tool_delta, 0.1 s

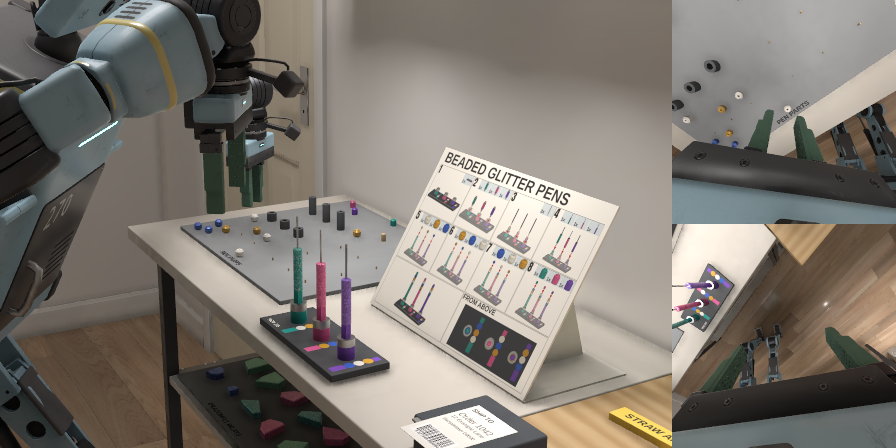R -132 321 1177, 0 100 0, -11 0 -99, 110. L -163 527 1873, 1 100 -1, -38 0 -92, 30. Base. Camera 1454, 0 30 96, 100 0 0

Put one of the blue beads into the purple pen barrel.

R500500500 L458469516501500485500 B500500500
